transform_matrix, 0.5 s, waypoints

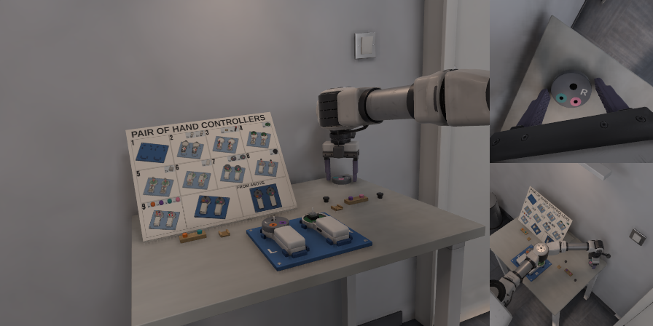R 896 -125 18, 0 0 -100, -70 -71 0, 76. Base. Camera -54 492 361, 93 -28 -23, -31 -95 -9
matrix: 0.713 -0.702 0.003 0.896 -0.702 -0.713 -0.001 -0.125 0.003 -0.001 -1.000 0.018; gripper: 0.076
base: 0.000 0.000 0.000

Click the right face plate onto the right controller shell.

matrix: 0.706 -0.708 0.003 0.896 -0.708 -0.706 -0.001 -0.125 0.003 -0.001 -1.000 0.016; gripper: 0.052
